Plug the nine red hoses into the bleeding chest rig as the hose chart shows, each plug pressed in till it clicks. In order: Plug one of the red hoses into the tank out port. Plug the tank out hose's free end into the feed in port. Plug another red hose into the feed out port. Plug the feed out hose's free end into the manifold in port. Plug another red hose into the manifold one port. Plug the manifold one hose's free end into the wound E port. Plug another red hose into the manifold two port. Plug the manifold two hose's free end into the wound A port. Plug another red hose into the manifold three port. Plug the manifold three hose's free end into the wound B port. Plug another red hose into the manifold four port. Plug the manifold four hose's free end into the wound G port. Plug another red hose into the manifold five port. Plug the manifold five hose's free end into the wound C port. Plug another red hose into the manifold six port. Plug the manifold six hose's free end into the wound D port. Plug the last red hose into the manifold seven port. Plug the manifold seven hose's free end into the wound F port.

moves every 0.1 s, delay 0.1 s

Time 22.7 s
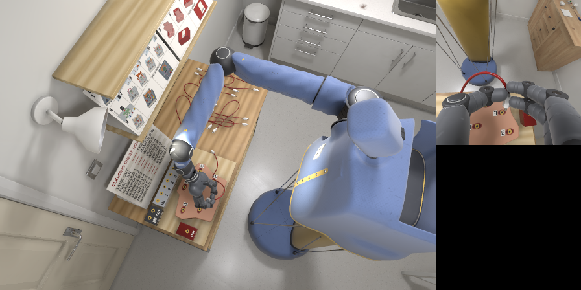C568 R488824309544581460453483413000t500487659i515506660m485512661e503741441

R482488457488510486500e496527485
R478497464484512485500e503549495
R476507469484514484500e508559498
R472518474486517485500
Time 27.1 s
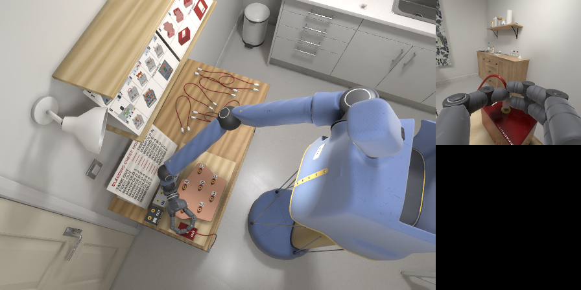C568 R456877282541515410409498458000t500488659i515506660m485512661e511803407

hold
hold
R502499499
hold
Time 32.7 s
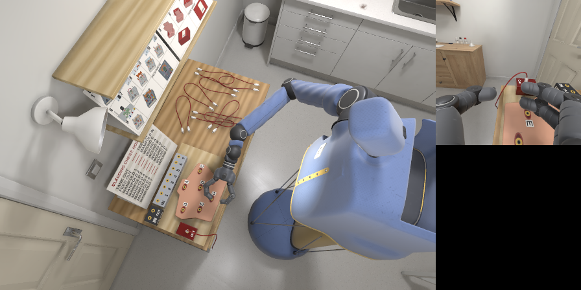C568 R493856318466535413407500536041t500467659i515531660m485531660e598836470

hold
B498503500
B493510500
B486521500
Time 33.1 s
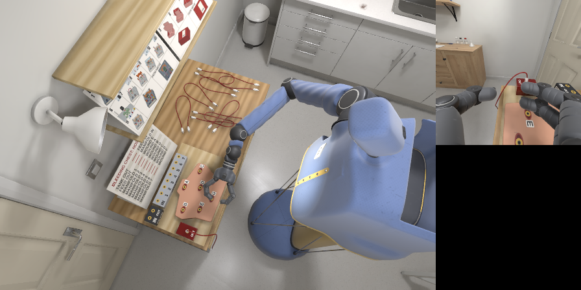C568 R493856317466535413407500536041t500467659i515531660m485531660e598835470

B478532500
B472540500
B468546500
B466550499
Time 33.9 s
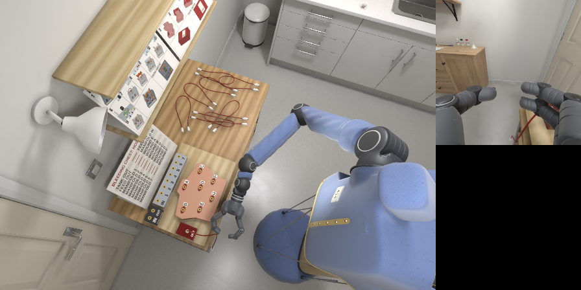C568 R504856274466535413407500536041t500467659i515531660m485531660e608835430

B481527500
B489516500
hold
hold
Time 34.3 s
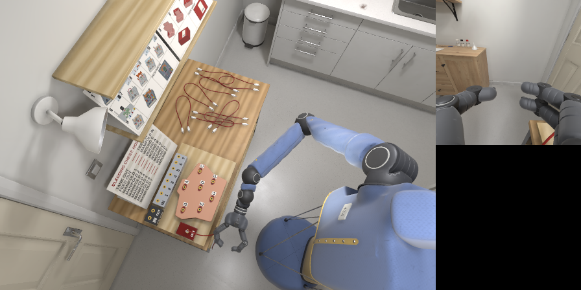C568 R507856262466535413407500536041t500467659i515531660m485531660e612835416

hold
hold
hold
hold
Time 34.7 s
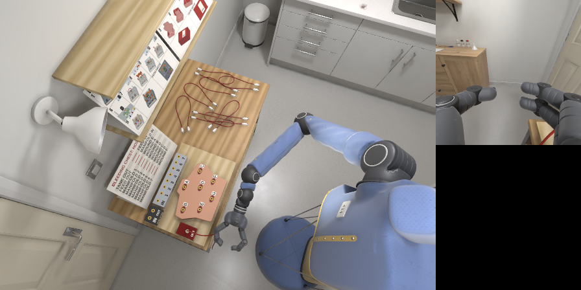C568 R506856263466535413407500536041t500467659i515531660m485531660e612835415

hold
hold
hold
B500506500
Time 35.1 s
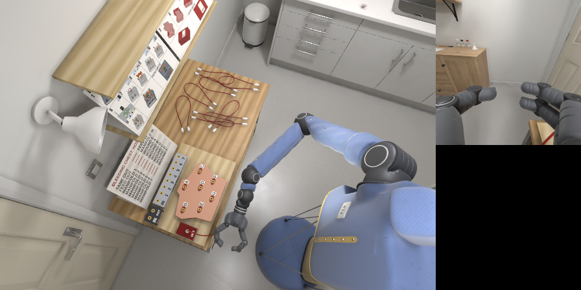C568 R506856263466535413407500536041t500467659i515531660m485531660e611835415

R501499498 B499517500
B498529500
B498542501
B498552501
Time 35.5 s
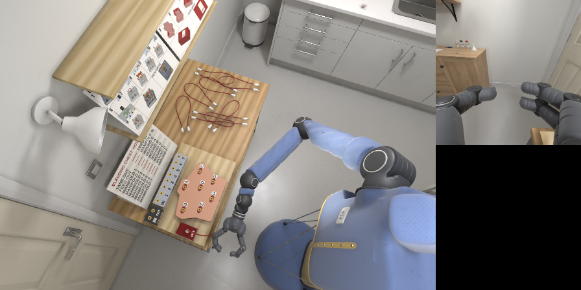C568 R505856257466535412407500536041t500467659i515531660m485531660e609836408

B497557501
B497560501
B498560501
B498556500
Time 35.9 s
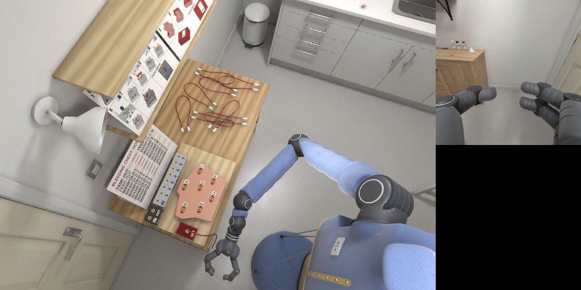C568 R495856229466535413407500536041t500467659i515531660m485531660e601835385

B498548500
B498539501
B498526501
B499512500
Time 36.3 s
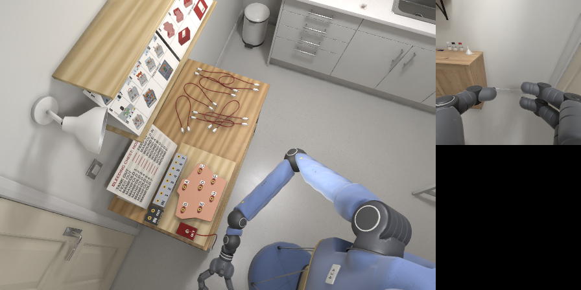C568 R489856210467535413407500536041t500467659i515531660m485531660e595835365

hold
hold
hold
hold
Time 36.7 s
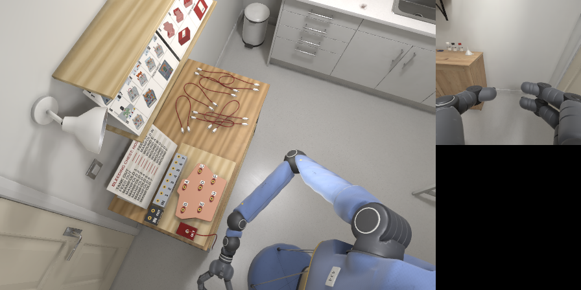C568 R489856210467535412407500536041t500467659i515531660m485531660e594835362

hold
hold
hold
hold
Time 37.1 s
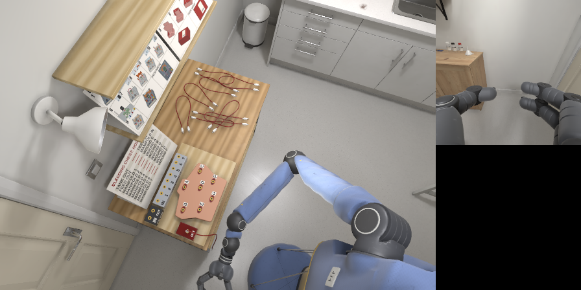C568 R489856209467535413407500536041t500467659i515531660m485531660e593835362

R501502501
R502507501501501500500
R506514498503504501500
R511519494506508501500
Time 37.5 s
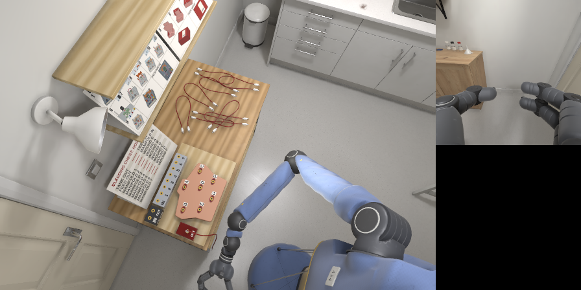C568 R490858210465536413407499537041t500467659i515531660m485531660e595836362

R513516490510513500500
R514512488513517498500
R514514495514519496500
R514519505514521493500
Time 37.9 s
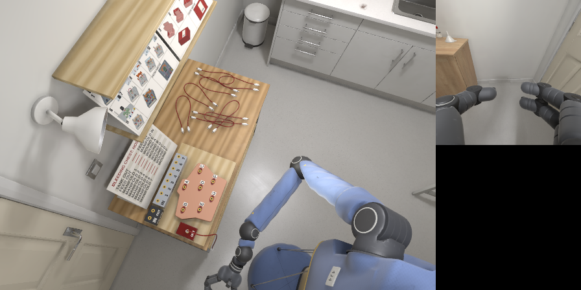C568 R494865207452546425414494551041t500467659i515531660m485531660e602842357

R513524517511523491500e529516484
R512528524508524491500e537515485
R511531529505523493500e545513485
R510534531502523494500e550512485
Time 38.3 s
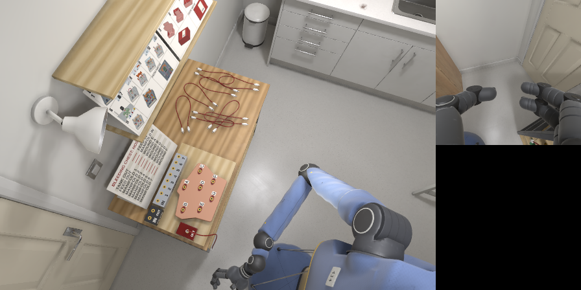C568 R499876214439563451434494575041t500467659i515531660m485531660e614849350

R508534532498523497500e550509485
R507535533496523500500e550508484
R505536532494522504500e550507482
R504538531492523508500e549507478
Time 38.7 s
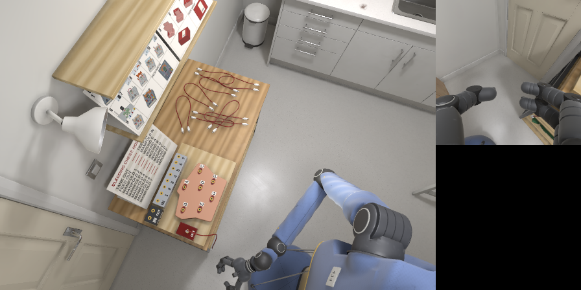C568 R502893231430565472464501593041t500467659i515531660m485531660e634853344

R503535527491522513500e545507473
R502533522491520517500e539509469
R500531515491519520500e530511464
R499527510492517522500
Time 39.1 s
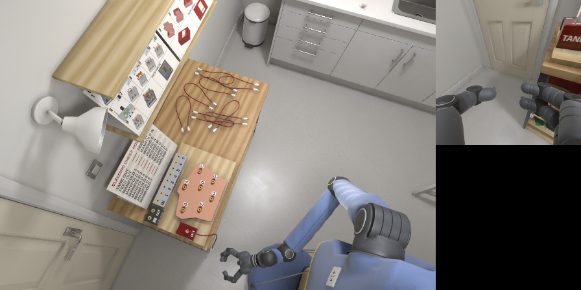C568 R502908242413547487492512599041t500467659i515531660m485531660e652856335

R499523505493514523500
R498523501494512524500
R498526500496511525500
R499531503497510523500e489520443
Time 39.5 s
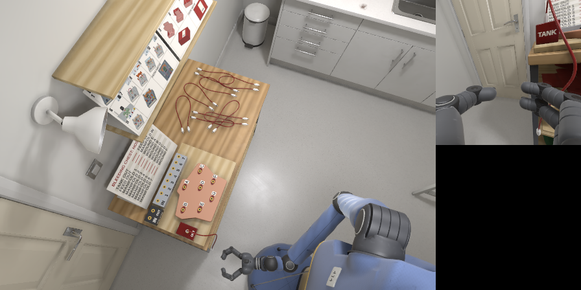C568 R501918245401515501504523597041t500467659i515531660m485531660e658862317

R503541511498507515500e487514457
R505550520e489509472
R505554524500501502500e488506479
R503556524e483507479
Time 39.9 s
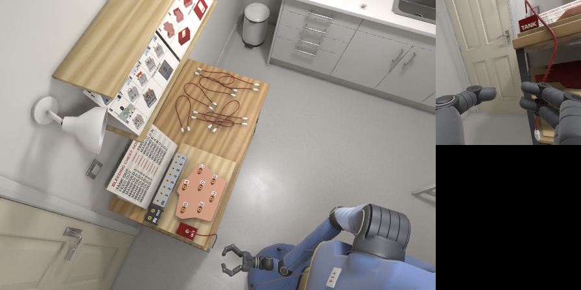C568 R502934250400497508507526596041t500467659i515531660m485531660e653868299

R500556522e477508475
R496556519e470509468
R490555515e462509461
R486551512e456507455
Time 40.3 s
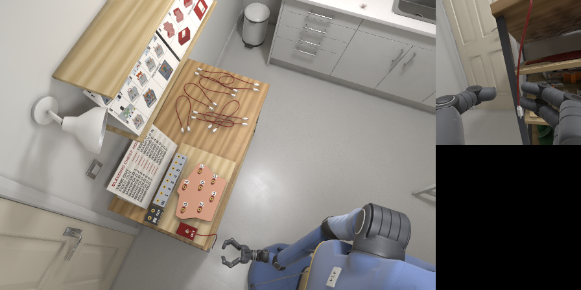C568 R502962261400495508506527596041t500467659i515531660m485531660e643871287

R482539510e455504460
R482527507e457500472
R485513504
R489503502
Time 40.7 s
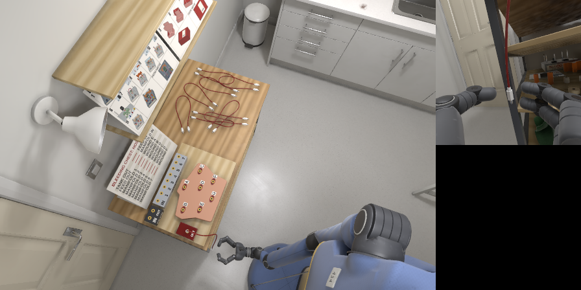C568 R494977265400495508506527596041t500467659i515531660m485531660e622873269

R495500501
hold
hold
hold
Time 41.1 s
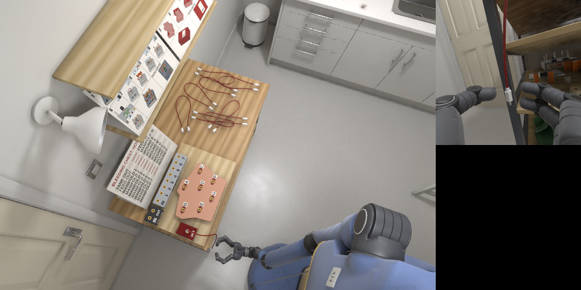C568 R492978266400496508507527596041t500467659i515531660m485531660e618873268

hold
hold
R500500499
hold
hold
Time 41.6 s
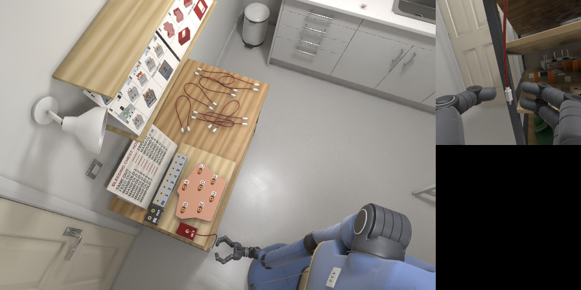C568 R492978265400496508507527596041t500467659i515531660m485531660e618873268

hold
R499498500t500506500i500495500m500495500
R498498500501500500500
R496498500502500499500i500495500m500495500
R496499499502500499500t500502500i500495500m500495500
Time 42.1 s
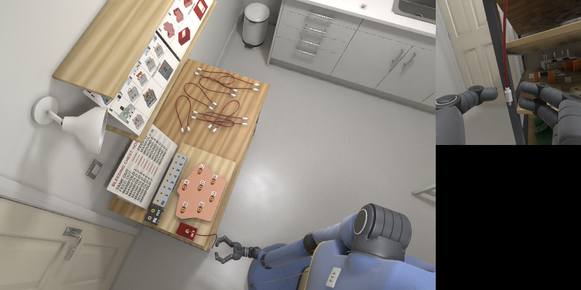C568 R491978266400496508507526596034t500472659i515528660m485528660e618873268

R496499499502500500500t500502500
R495499499t500498499i500499500m500499500
R495498500t500502498i500497499m500498499
R495498500t500502500i500499500m500499500
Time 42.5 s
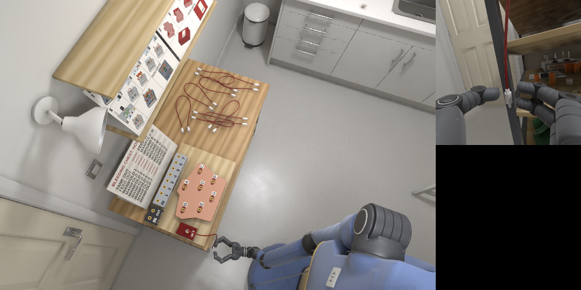C568 R489978266400497508507524597028t500474659i515524660m485524660e616873268

R495499500t500503499i500497499m500497499
R495499499t500501501i500501501m500500501
R495498500
R494498500
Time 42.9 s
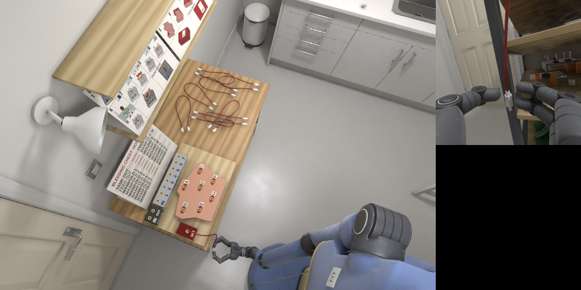C568 R487978266400497508507524597024t500476658i515522660m485522659e614872267

R496499500i500501500
R498499500
hold
hold
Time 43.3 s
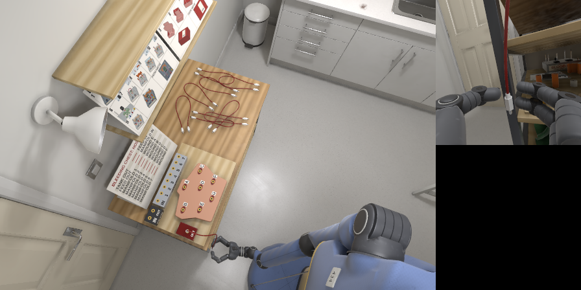C568 R485978266400497508507524597025t500476659i515523660m485523660e613872267

hold
R501500499t500505500i500495500m500495500
R501501499
R501500499t500505500i500495500m500495500
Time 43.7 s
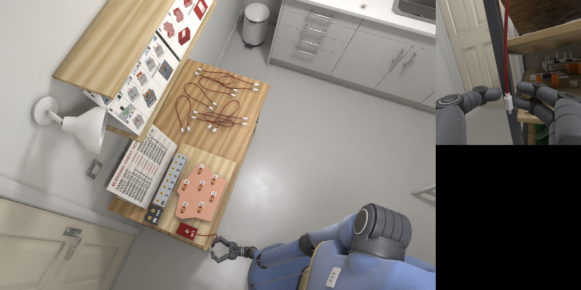C568 R485978266400497508507524597023t500477659i515523660m485522660e613872267

Rt500503500i500495500m500495500
Rt500503500i500495500m500495500
Rt500503500i500495500m500495500
Rt500499500i500495500m500499500
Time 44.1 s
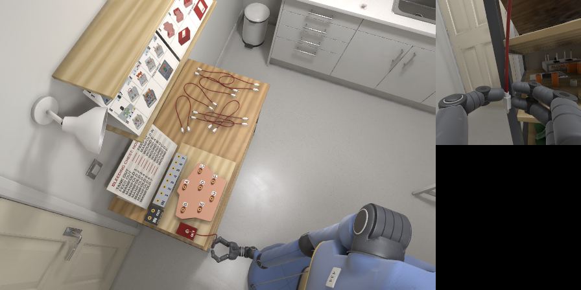C568 R485978266400497508507524597011t500482659i515516660m485516661e612872267

Ri500495500
Ri500495499
Rt500501499i500500499m500499499
Rt500506497i500497498m500495498
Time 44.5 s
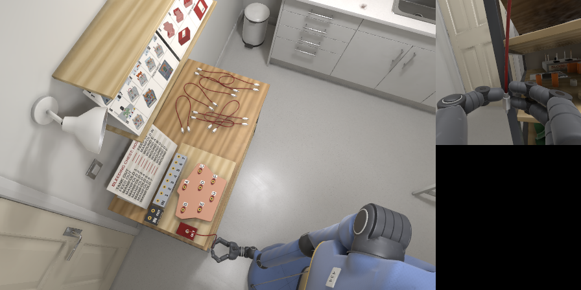C568 R485978266400497508507524597008t500481659i515509660m485514661e612872267

Rt500504500i500497501m500496500
R500497499t500502500i500500501m500499500
R500495499t500505498i500497499m500495498
R501493500t500510494i500493495m500491495
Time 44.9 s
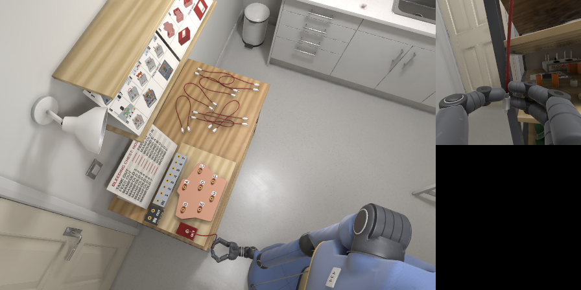C568 R485978266400497509508524597005t500483659i515509660m485513661e613872267

R501492500t500512494i500491495m500490495
R500490499m500490495
R500490499
R501494499t500511494i500493496m500489494
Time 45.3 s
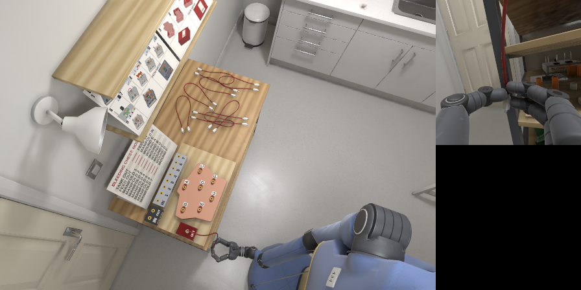C568 R485974266400497509508524597001t500486658i515506659m485513660e618873271

hold
Ri500493496m500488494
hold
Ri500492496
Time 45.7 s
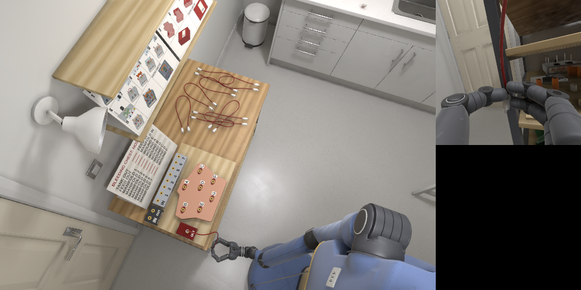C568 R485973266400497508507524597000t500486658i515506659m485512660e620873272

hold
hold
hold
R502498499
